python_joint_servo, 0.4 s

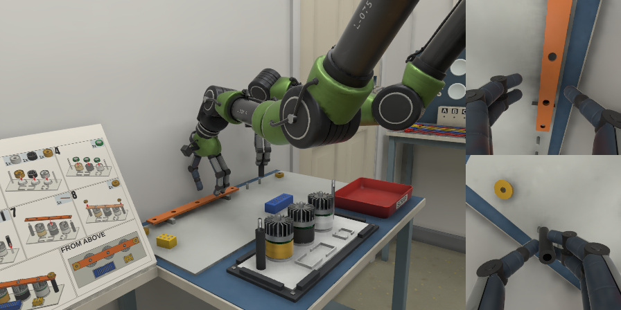R joints -8 26 78 -30 -76 -131, 683 -192 81, 1 0 -100, -76 65 0, 8, tips 0 -12 145, 12 14 146, -12 11 146. L joints -20 31 65 -14 -61 -157, 692 23 51, -5 0 -100, 100 0 -5, 55, tips 0 37 145, 12 -36 147, -12 -36 146. Torso joints 650. Base. Camera 2 701 375, 64 -73 -24, -75 -66 -4
right.servo_j([-0.146, 0.449, 1.369, -0.529, -1.331, -2.281])
right.gripper.move(0.008)
right.move_thumb(0.000, -0.012, 0.145)
right.move_index(0.012, 0.014, 0.146)
right.move_middle(-0.012, 0.011, 0.146)
left.servo_j([-0.346, 0.543, 1.137, -0.238, -1.058, -2.745])
left.gripper.move(0.055)
left.move_thumb(0.000, 0.037, 0.145)
left.move_index(0.012, -0.036, 0.147)
left.move_middle(-0.012, -0.036, 0.146)
torso.move(0.650)
base.move(0.000, 0.000, 0.000)

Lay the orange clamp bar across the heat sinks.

right.servo_j([-0.227, 0.237, 1.791, -0.441, -1.460, -2.506])
right.gripper.move(0.000)
right.move_thumb(0.000, -0.004, 0.142)
right.move_index(0.012, 0.005, 0.143)
right.move_middle(-0.012, 0.005, 0.144)
left.servo_j([-0.346, 0.544, 1.135, -0.238, -1.057, -2.744])
left.move_thumb(0.000, 0.037, 0.146)
left.move_index(0.012, -0.036, 0.146)
